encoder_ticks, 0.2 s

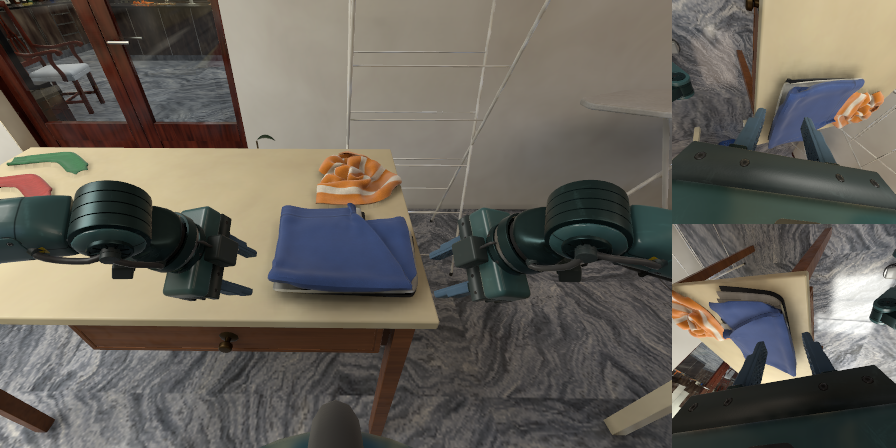R joints 73 65 -75 132 -110 65 -26, 416 -164 294, 41 35 -84, -90 1 -43, 50. L joints 96 60 -102 132 -112 56 -17, 422 142 293, 42 -34 -84, 89 0 45, 50. Torso joints 381. Base. Head 0 40. Camera 114 0 649, 76 0 -64, 0 -100 0
2881,2791,1191,3555,793,2787,1758,50,3146,2735,893,3546,779,2689,1856,50,381,0,0,2048,2047,2504

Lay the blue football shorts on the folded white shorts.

2888,2790,1196,3552,809,2798,1754,50,3152,2734,897,3541,800,2697,1847,50,381,0,0,2048,2049,2504
